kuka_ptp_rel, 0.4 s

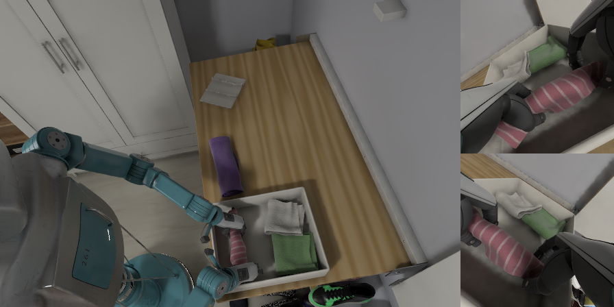R joints 44 23 -59 86 27 -63 57, 523 -78 819, -12 21 -97, 99 2 -12, 47, tips 15 16 124, 21 78 125, 4 78 125. L joints 35 12 -49 85 11 -71 57, 508 50 806, -10 -18 -98, -99 -9 12, 3, tips 15 -41 122, 21 -59 124, 4 -58 124. Torso joints 350. Base. Camera 560 -319 1915, -1 55 -84, 98 -14 -11

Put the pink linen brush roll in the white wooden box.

R: PTP_REL {A1 -0.49, A2 2.27, A3 1.52, A4 6.09, A5 -1.35, A6 -1.66, A7 1.98}
R: GRIP(53.4)
R: SET_thumb({thumb_x -0.1, thumb_y -1.5, thumb_z 0.0})
R: SET_index({index_x 0.0, index_y 1.8, index_z 0.0})
R: SET_middle({middle_x 0.0, middle_y 1.6, middle_z 0.0})
L: GRIP(0.0)
